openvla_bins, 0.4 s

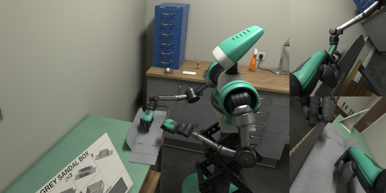R 21 229 1645, -8 94 32, -39 27 -88, 0, tips 21 44 81, 17 50 125, 6 43 74, -10 40 66, -22 39 60. L 136 216 1555, -34 57 75, 48 79 -38, 0, tips 21 -44 80, 18 -46 124, 7 -43 75, -10 -41 66, -22 -39 60. Base. Camera 926, 2 -90 -43

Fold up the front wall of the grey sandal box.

128 128 128 128 128 128 0 128 128 128 128 127 128 128 128 128 128 128 128 128 128 128 90 131 139 106 135 114 0 128 128 128 128 126 129 128 128 128 128 128 128 128 128 128 128 128 128
